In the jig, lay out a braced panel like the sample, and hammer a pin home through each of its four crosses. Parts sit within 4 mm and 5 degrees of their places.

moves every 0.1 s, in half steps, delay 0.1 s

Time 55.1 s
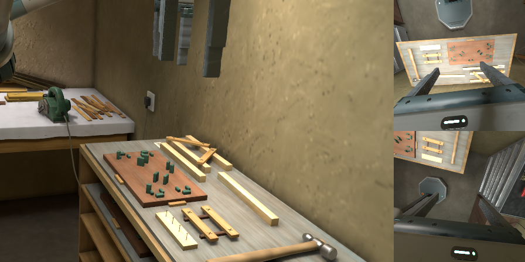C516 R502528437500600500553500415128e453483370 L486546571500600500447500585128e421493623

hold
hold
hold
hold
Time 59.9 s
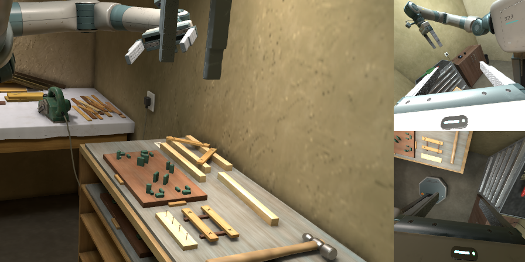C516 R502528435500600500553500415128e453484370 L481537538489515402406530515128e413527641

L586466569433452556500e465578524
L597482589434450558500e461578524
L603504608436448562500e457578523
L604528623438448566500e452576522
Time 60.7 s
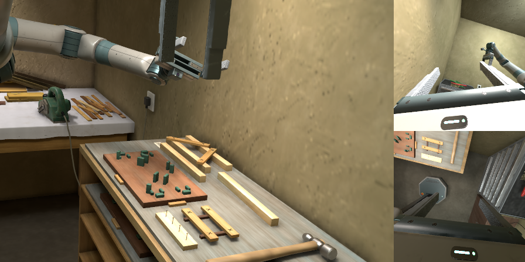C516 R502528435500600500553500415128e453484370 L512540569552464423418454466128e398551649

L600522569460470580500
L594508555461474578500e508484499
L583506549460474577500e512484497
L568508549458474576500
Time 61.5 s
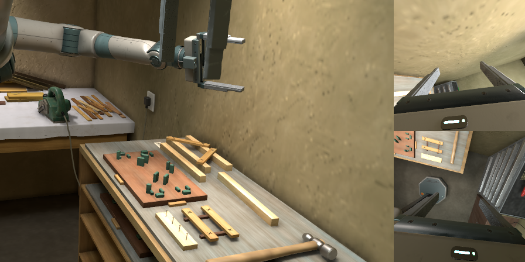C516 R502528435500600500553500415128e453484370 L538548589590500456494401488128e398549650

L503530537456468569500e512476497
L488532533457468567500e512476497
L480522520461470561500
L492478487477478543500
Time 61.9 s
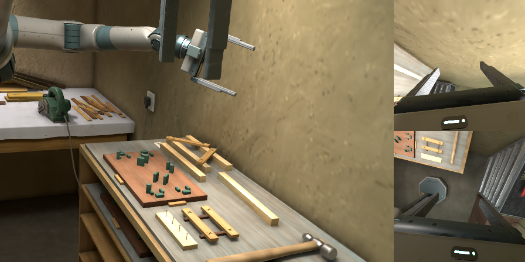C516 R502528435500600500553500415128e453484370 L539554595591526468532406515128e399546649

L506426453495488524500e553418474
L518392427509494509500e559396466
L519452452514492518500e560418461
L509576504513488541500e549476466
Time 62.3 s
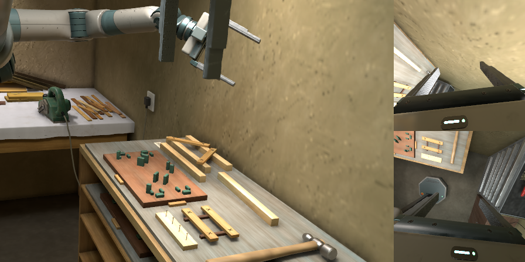C516 R502528435500600500553500415128e453484370 L541544588589537473543412522128e406536646

L488684555508486565500e539526473
L457716595505482572500e513548489
L427698613504478570500e500544500
L405664616506474563500e486532510
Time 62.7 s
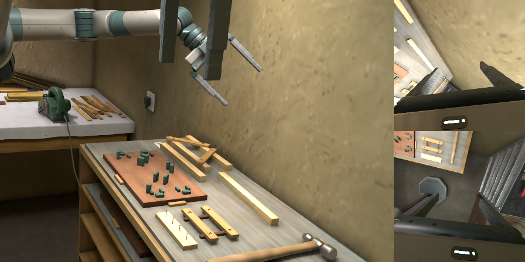C516 R502528435500600500553500415128e453484370 L539568596574565483567429523128e412535642

L392642610507474559500e482530512
L387620599507476556500e482522512
L387608589505478555500e484524508
L389596583503482551500e487522508
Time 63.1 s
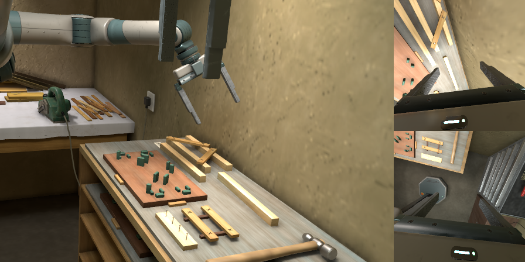C516 R502528435500600500553500415128e453484370 L523591613551586494583453531128e408540645

L391584574502484548500e484520508
L395572565503484544500e488518506
L398558553503486541500e489516505
L406548546500488537500e489514505
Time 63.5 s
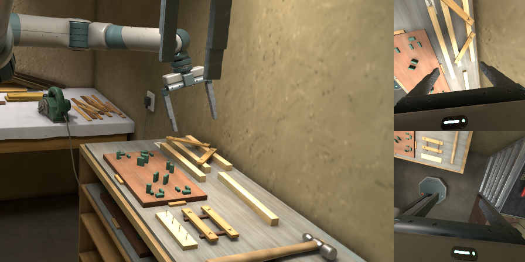C516 R502528436500600500553500415128e453484370 L506605625528596499589475538128e405543646

L413540539501490533500e489514505
L425534533501492530500
L434526527500494524500
L445520522500494520500
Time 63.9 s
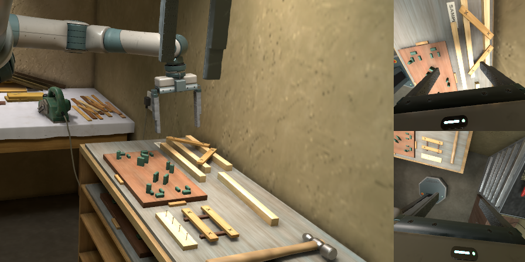C516 R502528435500600500553500415128e453484370 L493612631510599500590491543128e403545648

L454514519501496516500
L466510513501496513500
L477504508
L485502504
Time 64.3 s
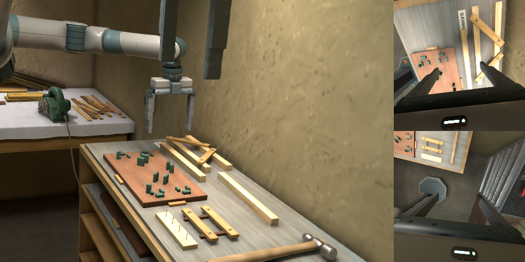C516 R502528435500600500553500415128e453484370 L487614634501600500589499545128e401546648

hold
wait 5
L494496501
hold
hold
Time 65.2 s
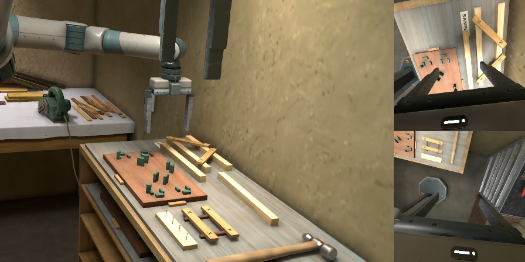C516 R502528435500600500553500415128e453484370 L485615634500600500589500546128e401546648

hold
hold
L507506505500500500460
L517516510500500500460
L533538519499500502460
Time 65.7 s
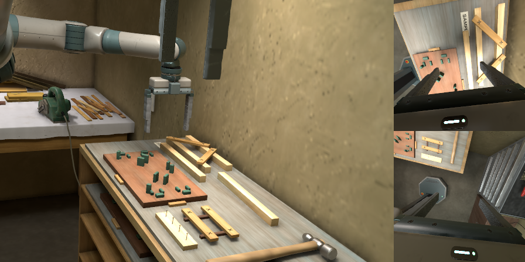C516 R502528435500600500553500415128e453484370 L485614634500600500589500546128e401546648

L547556526499500502460
L544572524500500500460
L532578518500500500477
L515566510501500498500
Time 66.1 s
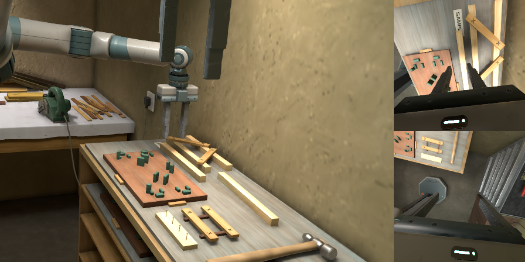C516 R502528435500600500553500415128e453484370 L492622637499600499589501546048e407550644

L504548505
L498526503
hold
L497504500
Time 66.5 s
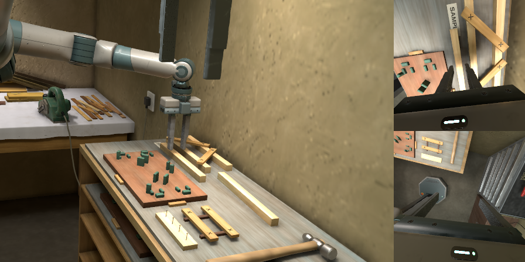C516 R502528435500600500553500415128e453484370 L494631639499600499589501546036e409555641

hold
hold
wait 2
L497504500
L497510500
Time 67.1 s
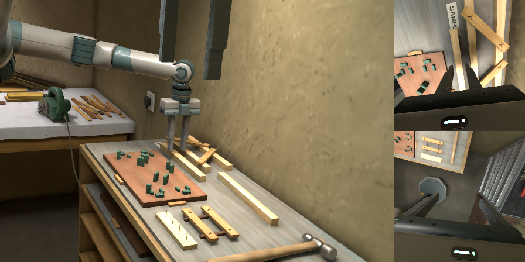C516 R502528435500600500553500415128e453484370 L494632639500600500589501546036e409555641

L497522500
L498532499
L498532499
L497524500
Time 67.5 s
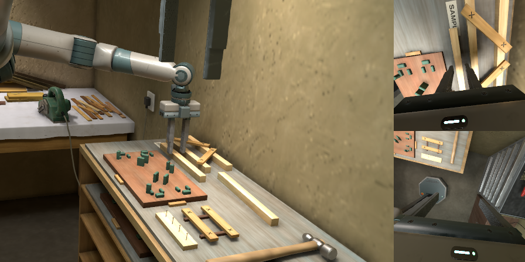C516 R502528435500600500553500415128e453484370 L494635639499600500589501546036e410557641

L496514499
hold
hold
hold
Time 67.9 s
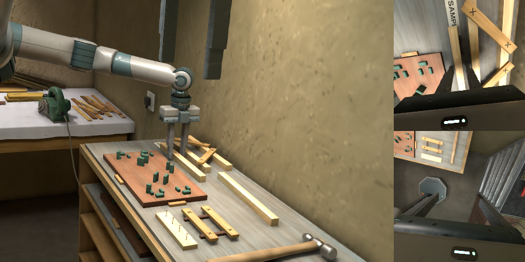C516 R502528435500600500553500415128e453484370 L494638638499600500589501546036e410559640

hold
L497498500500500500464
hold
hold
hold
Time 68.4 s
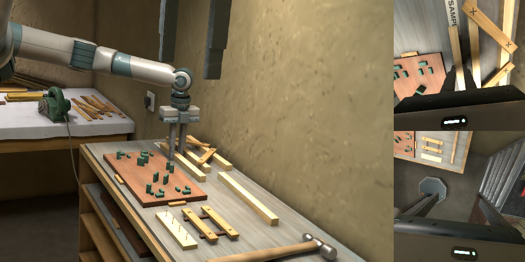C516 R502528435500600500553500415128e453484370 L494638638499600500589501546021e410559640

L497492500
L497482500
L497458500
L496430499
L484418481
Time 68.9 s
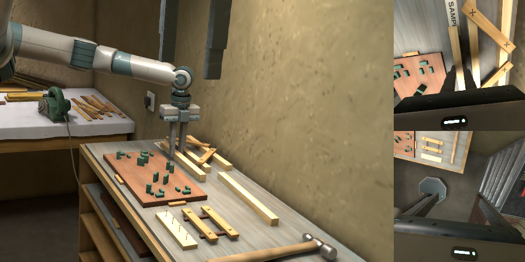C516 R502528435500600500553500415128e453484370 L494636638499600500589501546021e410558641

L460424452e473464527
L439446424e461480531
L422470403e454494531
L413486394e457504526
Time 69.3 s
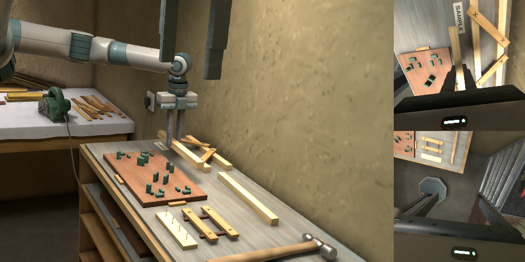C516 R502528435500600500553500415128e453484370 L490625633500600500589500546021e405552645

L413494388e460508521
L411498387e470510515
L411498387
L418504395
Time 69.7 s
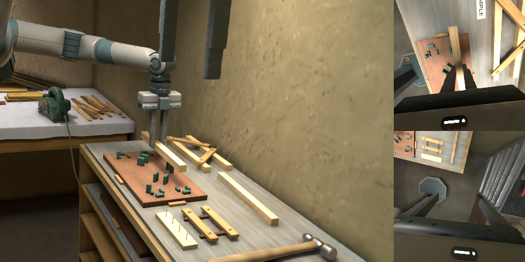C516 R502528435500600500553500415128e453484370 L477623616500600501589499546021e399553649

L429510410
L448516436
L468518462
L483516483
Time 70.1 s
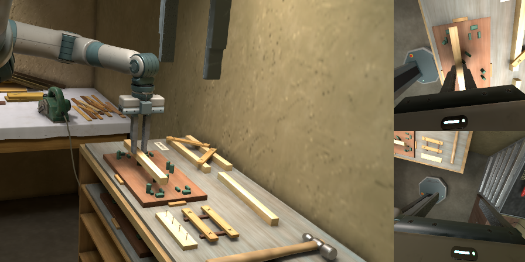C516 R502528435500600500553500415128e453484370 L466624601500600500589500546021e396555649

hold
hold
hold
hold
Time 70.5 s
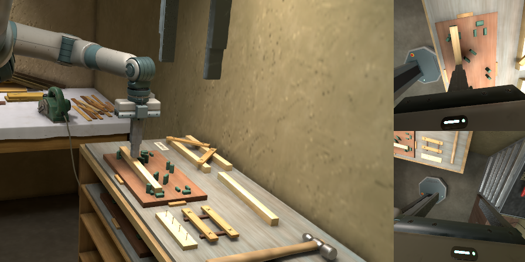C516 R502528435500600500553500415128e453484370 L464626599499600500589501546000e396557649

L497488500
L500476497500500500532
L509468477
L522466452
L539476422
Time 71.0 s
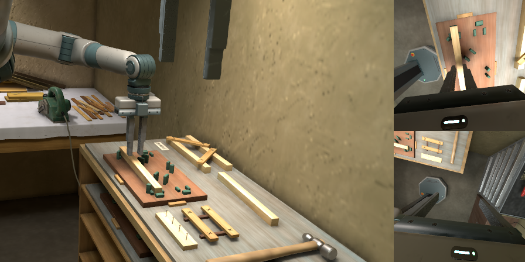C516 R502528435500600500553500415128e453484370 L464624598499600500589501546032e397556649

L547486403501498498500
L545506407
L535520427
L519528457
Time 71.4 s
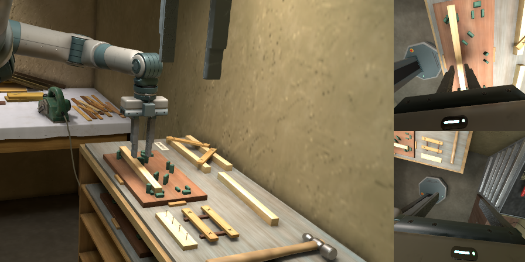C516 R502528435500600500553500415128e453484370 L471621584500600500589500546032e409556642

L508524479
L500516493
hold
hold
